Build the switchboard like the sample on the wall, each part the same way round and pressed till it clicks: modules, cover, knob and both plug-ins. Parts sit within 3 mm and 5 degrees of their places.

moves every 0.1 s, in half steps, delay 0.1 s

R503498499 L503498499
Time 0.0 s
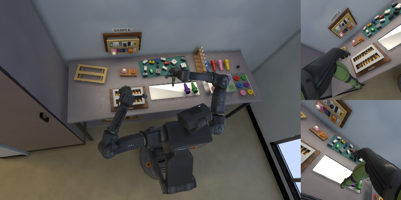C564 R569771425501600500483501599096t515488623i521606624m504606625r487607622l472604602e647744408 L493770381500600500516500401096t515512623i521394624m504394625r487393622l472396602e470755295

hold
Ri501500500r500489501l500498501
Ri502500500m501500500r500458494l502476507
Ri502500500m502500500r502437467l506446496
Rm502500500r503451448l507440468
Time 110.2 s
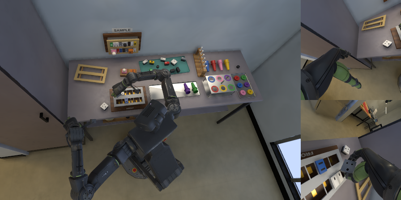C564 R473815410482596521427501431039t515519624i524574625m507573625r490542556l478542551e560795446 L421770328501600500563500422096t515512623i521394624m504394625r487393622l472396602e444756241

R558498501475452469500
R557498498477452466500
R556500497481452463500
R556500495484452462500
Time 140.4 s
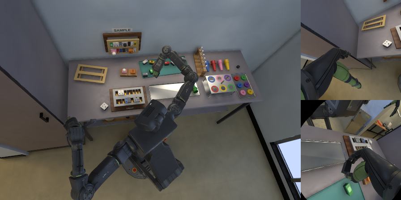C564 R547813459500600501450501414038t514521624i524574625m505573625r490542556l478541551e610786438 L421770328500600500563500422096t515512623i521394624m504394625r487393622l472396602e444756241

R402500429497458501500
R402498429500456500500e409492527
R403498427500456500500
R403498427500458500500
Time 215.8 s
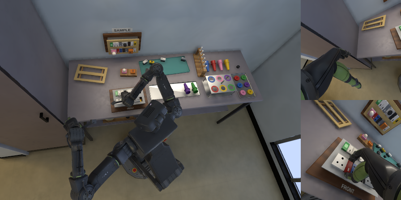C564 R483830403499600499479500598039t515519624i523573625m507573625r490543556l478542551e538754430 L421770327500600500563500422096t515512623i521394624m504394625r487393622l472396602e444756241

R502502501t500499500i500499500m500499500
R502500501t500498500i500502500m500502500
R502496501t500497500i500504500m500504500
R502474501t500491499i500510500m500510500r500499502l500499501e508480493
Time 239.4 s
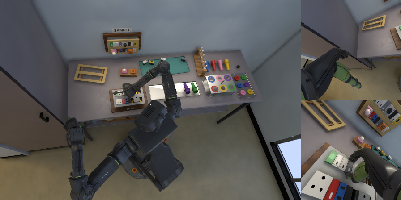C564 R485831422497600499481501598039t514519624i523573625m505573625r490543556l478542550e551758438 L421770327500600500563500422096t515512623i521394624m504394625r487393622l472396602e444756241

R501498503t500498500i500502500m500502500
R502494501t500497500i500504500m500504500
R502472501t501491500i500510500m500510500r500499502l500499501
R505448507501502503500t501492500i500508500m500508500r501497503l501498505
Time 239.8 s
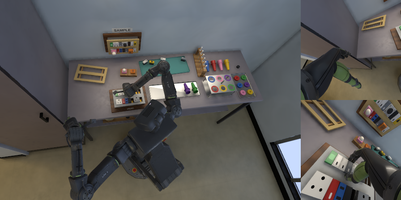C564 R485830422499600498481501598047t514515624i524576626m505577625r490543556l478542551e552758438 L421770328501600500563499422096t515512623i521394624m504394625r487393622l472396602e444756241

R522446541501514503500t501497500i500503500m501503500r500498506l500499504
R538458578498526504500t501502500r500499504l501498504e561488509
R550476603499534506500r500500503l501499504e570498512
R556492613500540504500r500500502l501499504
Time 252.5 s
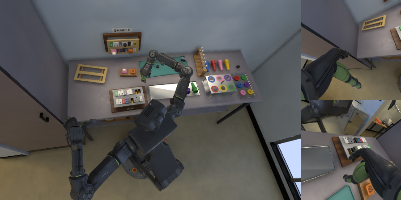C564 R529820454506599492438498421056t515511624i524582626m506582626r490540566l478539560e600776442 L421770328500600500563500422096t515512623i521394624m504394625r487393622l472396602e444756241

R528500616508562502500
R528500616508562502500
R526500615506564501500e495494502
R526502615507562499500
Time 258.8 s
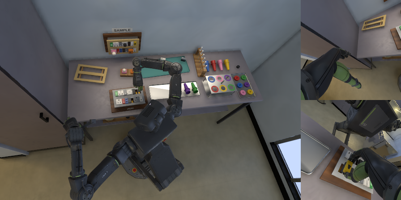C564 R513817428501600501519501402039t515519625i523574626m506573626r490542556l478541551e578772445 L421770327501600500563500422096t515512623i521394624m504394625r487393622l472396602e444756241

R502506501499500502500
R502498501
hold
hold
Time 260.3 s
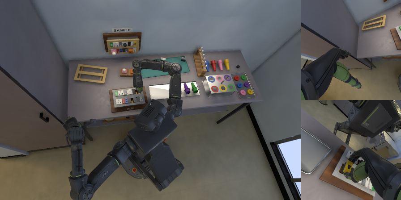C564 R513819427500600500520500402039t514519625i523573626m506574626r490543556l478541551e577773446 L421770328501600500563500422096t515512623i521394624m504394625r487393622l472396602e444756241

R503506499
R503514499
R502516501
R502516501
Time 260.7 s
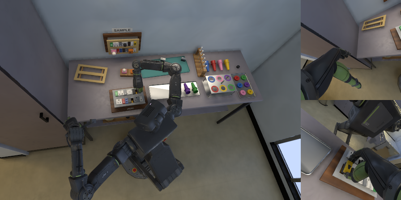C564 R514821427501600500520500402039t514519625i523573626m506574626r490543556l478541551e577774446 L421770328501600500563500422096t515512623i521394624m504394625r487393622l472396602e444756241

R502516501
R502516501
R502516501
R502518501e500500500
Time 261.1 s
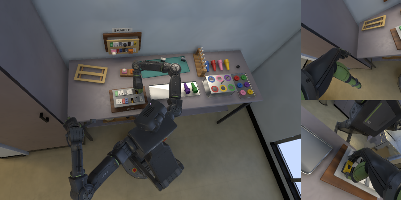C564 R514825427501600500520500402039t514519625i523573626m506574626r490543556l478541551e577776446 L421770328501600500563500422096t515512623i521394624m504394625r487393622l472396602e444756241

R502518501
R502522501
R502522501
R504526502
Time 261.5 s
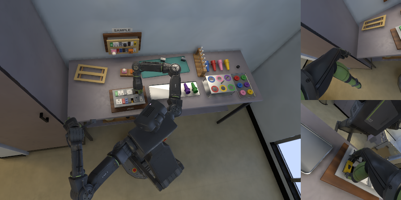C564 R514828427501600500520500402039t514519625i523573626m506574625r490543556l478541551e577777446 L421770327500600500563500422096t515512623i521394624m504394625r487393622l472396602e444756241

R504530502
R503534504
R501524503
hold
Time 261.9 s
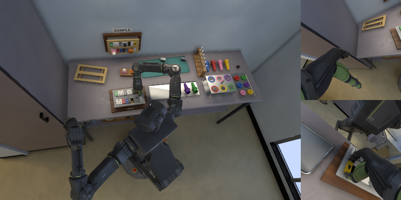C564 R514830427501600500520500402039t514519625i523573626m506573625r490543556l478541551e577778446 L421770327500600500563500422096t515512623i521394624m504394625r487393622l472396602e444756241

hold
R501512503t505537488i498480495m499481494
R502500501t501513498i499493499m500493499
R502500501t500499500i500501500m500501500
R502496501t500497500i500503500m500503500
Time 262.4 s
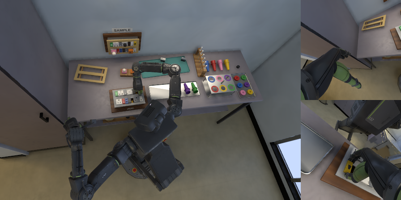C564 R514830427501600500520500402040t514518625i523573626m506574626r490543556l478541551e577778446 L421770327500600500563500422096t515512623i521394624m504394625r487393622l472396602e444756241

R502476501t500496500i500505500m500505500
R502454505500504500500t501490499i500510499m500511499r500498504l500500503
R503446529502524501500t501494500i500506500m500507500r500499504l500499503e516474495
R504452558502546501500t501498500m500502500r500498507l501498506e532480494
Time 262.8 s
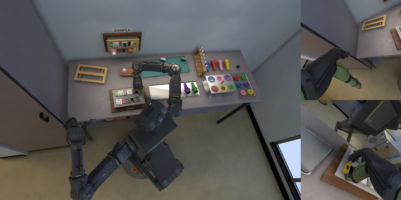C564 R514825427501600500519500402053t514512625i523580626m506580626r490542557l478541552e577776446 L421770328501600500563500422096t515512623i521394624m504394625r487393622l472396602e444756241

R506472580499560502500t501502500i500499500l500499503e539494495
R508492590499566502500r500500504l500500503e539502495
R506498593500570500500r500500502l500500502e537504494
R504498592502570501500t500501500r500500502e532502494
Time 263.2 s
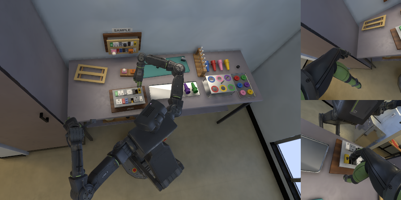C564 R514819443501600500479500402057t515511624i523582625m506582626r490540564l478540557e585774445 L421770328500600500563500422096t515512623i521394624m504394625r487393622l472396602e444756241

R505500590502570501500
R506500589502570501500r500500501l501500501
R505498590502570501500r500500501
R505498590502570501500
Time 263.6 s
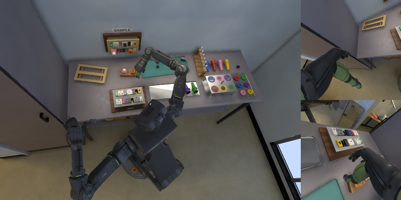C564 R515819463501600499432500427056t515511624i523582625m506582626r490540565l478540558e591775444 L421770328500600500563500422096t515512623i521394624m504394625r487393622l472396602e444756241

R504500588502568501500e511496497
R505500581502564501500e509492496
R503498567502552501500l500499501
R502496548502536501500
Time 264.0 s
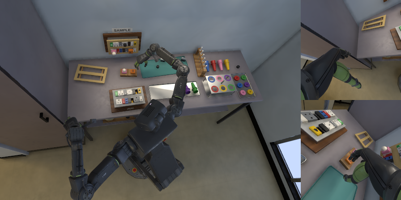C564 R516819482501600499405500470056t515511624i523582625m506582626r490540566l479540559e593775444 L421770328500600500563500422096t515512623i521394624m504394625r487393622l472396602e444756241

R500496522502518501500
R500498504503506499500
hold
hold
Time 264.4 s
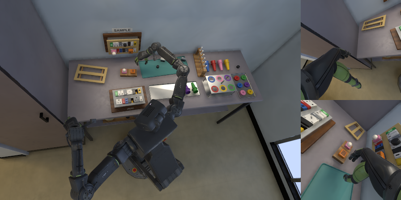C564 R516819488500600500401500487056t515511624i523582625m506582626r490540566l479539560e593774444 L421770328500600500563500422096t515512623i521394624m504394625r487393622l472396602e444756241

hold
hold
R499500497
hold
hold
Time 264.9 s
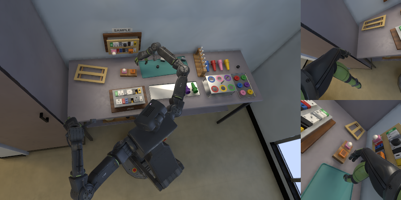C564 R516819488501600500401501487056t515511624i523582625m506582626r490540566l479539560e593774444 L421770328500600500563500422096t515512623i521394624m504394625r487393622l472396602e444756241

hold
B501498495
B504491482
B507483464
R503502506 B510475448
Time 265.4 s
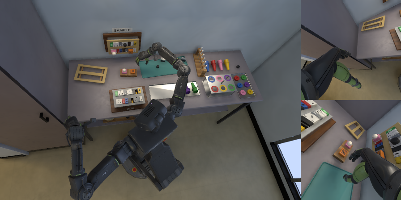C564 R518819488501600501401501488056t515511624i523582625m506582626r490540566l479539560e596774444 L421770329501600500562500422096t515512623i521394624m504394625r487393622l472396602e443756245

B512471440
B512471440
B511475447
B508481460
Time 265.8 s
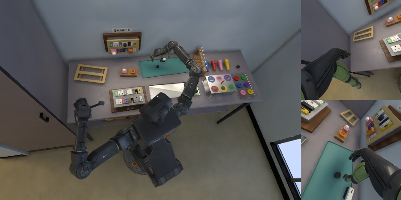C564 R554820502501600500400501506056t515511624i523582625m506582626r490540566l479539560e621774443 L431770362500600499547499412096t515512623i521394624m504394625r487393622l472396602e437756272

B504490479
hold
hold
hold
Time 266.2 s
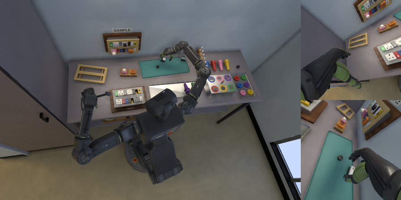C564 R571820505500600500401500513056t515511624i523582625m506582626r490540566l479539560e633774441 L437770376500600499540499408096t515512623i521394624m504394625r487393622l472396602e436756285

hold
hold
hold
hold
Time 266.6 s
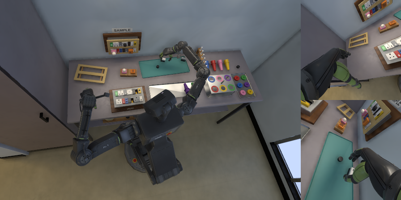C564 R570819504501600500401501513056t515511624i523582625m506582626r490540566l479539560e632774441 L436770374500600500540500408096t515512623i521394624m504394625r487393622l472396602e436756285

hold
R499498502
R497498519
R497500541
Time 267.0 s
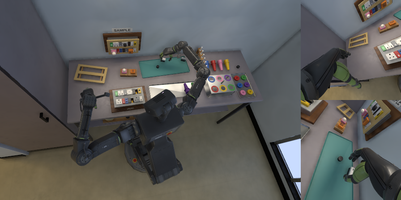C564 R570819505501600500401501513056t515511624i523582625m506582626r490540566l479539560e632774441 L436770375500600500540500408096t515512623i521394624m504394625r487393622l472396602e436756285

R496510561
R494522569
R495532549
R497536523
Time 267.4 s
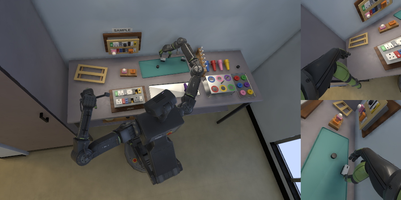C564 R569822517501600500401501513056t515511624i523582625m506582626r490540566l479539560e619777448 L436770375500600500540500408096t515512623i521394624m504394625r487393622l472396602e436756285

R502522505502502501500
hold
hold
hold
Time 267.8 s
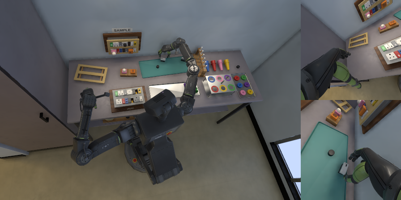C564 R568827520500600500401500514056t515511624i523582625m506582626r490540566l479539560e615780449 L436770375500600500540500408096t515512623i521394624m504394625r487393622l472396602e436756285

R500498500
hold
hold
hold
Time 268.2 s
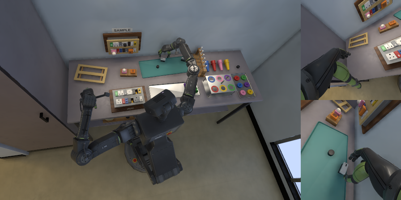C564 R568827520500600500401500514056t515511624i523582625m506582626r490540566l479539560e615780449 L436770375500600500540499408096t515512623i521394624m504394625r487393622l472396602e436756285

hold
hold
hold
R503496499
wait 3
R500514500499498502500
R499530502
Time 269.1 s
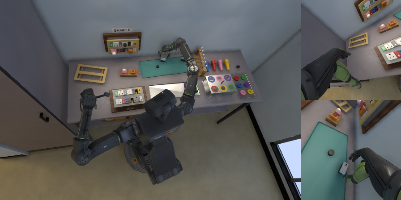C564 R569827520500600500401500514056t515511624i523582625m506582626r490540566l479539560e615780449 L436770375500600500540499408096t515512623i521394624m504394625r487393622l472396602e436756285

R500534500
R501528498
R501520498
R501512498
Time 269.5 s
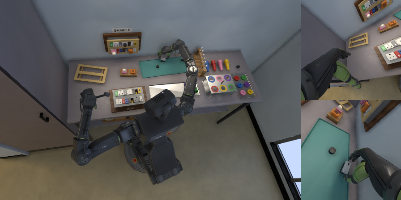C564 R568833520500600500401500513056t515511624i523582625m506582626r490540566l479539560e615783450 L436770375500600500540499408096t515512623i521394624m504394625r487393622l472396602e436756285

R501504498
hold
hold
hold
